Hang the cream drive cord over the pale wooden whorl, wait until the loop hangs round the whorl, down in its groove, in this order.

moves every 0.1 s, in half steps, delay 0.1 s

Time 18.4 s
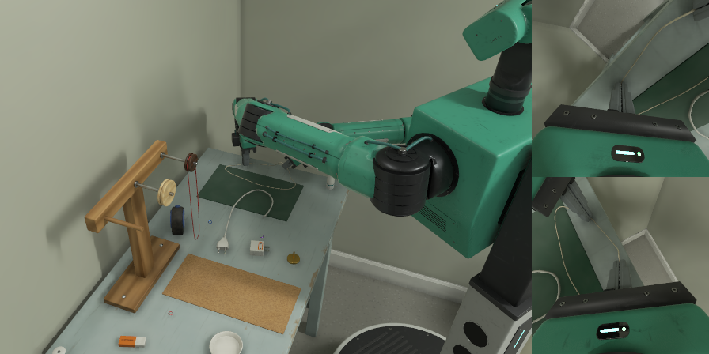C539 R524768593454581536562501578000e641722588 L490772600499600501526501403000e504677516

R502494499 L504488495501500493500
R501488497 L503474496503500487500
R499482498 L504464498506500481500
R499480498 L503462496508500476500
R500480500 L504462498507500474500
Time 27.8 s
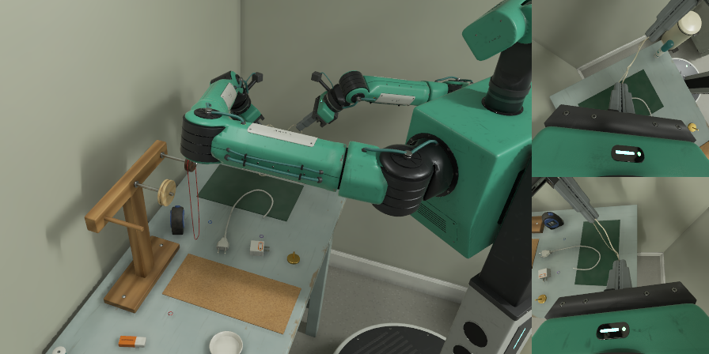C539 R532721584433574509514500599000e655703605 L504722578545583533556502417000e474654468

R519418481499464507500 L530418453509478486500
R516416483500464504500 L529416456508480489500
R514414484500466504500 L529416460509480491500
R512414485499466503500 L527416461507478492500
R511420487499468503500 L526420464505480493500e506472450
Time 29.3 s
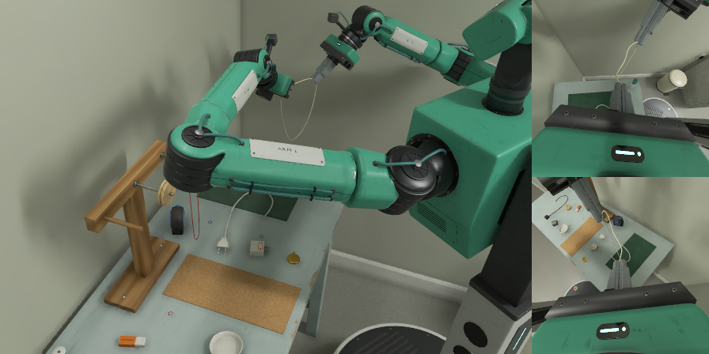C539 R539678575436568465452500587000e655682612 L517678556539568562584500446000e474640431

hold
R504498498
hold
hold
hold
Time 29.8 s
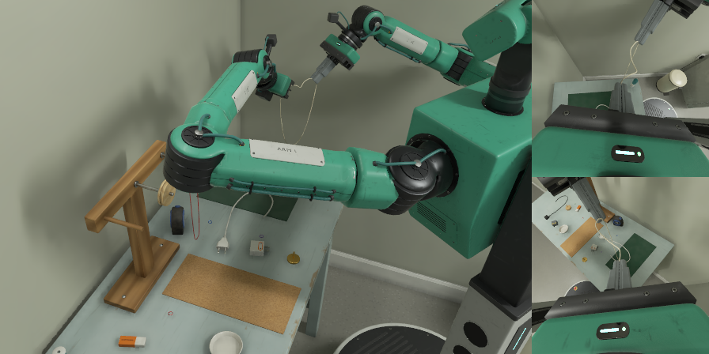C539 R539678575436568465452500588000e655682612 L517678556540568561584500446000e474640431

hold
hold
hold
hold
hold
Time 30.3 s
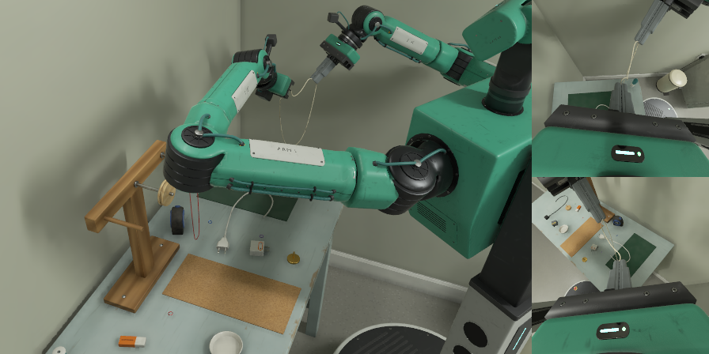C539 R539678575436568465452500588000e655682612 L517678556540568561584500446000e474640431

hold
hold
hold
hold
hold
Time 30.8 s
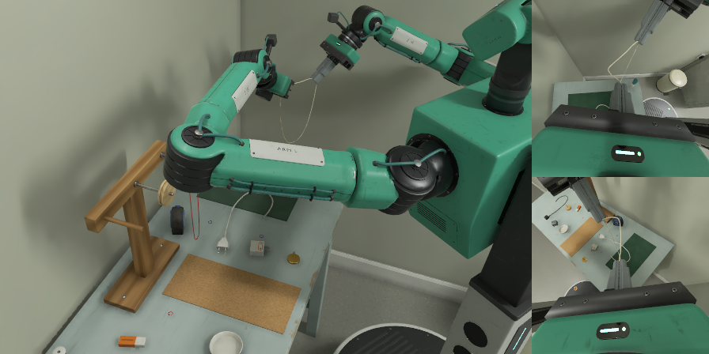C539 R539678575436568465452500588000e655682612 L517678556540568561584500446000e474640431

hold
hold
B499505506
B497515519
R499498494500500500500 B494527534
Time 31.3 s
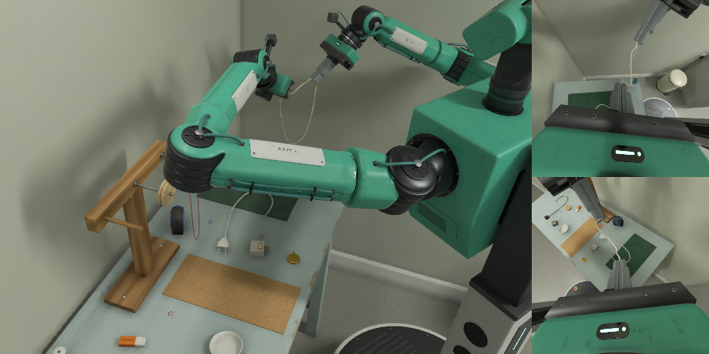C539 R538678574436568464451500587000e654682612 L517678556539568562584500446000e474640430

B491537548
B489545558
B487551565
B486553569
R504498500 B485553570
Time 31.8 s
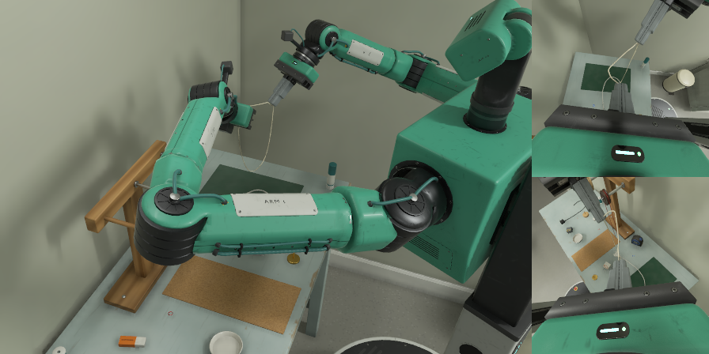C539 R505678537444568453435500576000e612682596 L488679514527568568593500463000e470640383

B486551567
B488546561
B490539552
B493530539
B496519525
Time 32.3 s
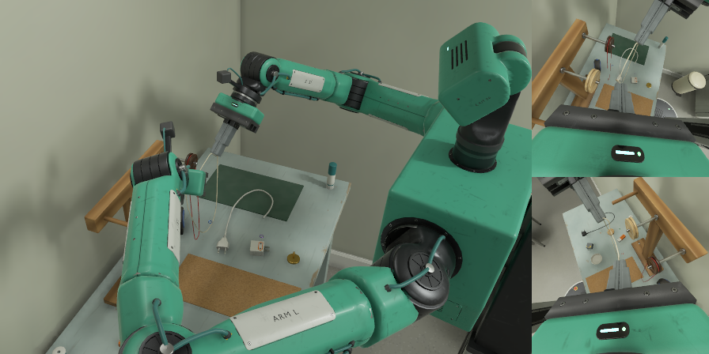C539 R476678481457568441419500559000e566682566 L464678455510568573599500487000e478640325

hold
hold
hold
hold
hold
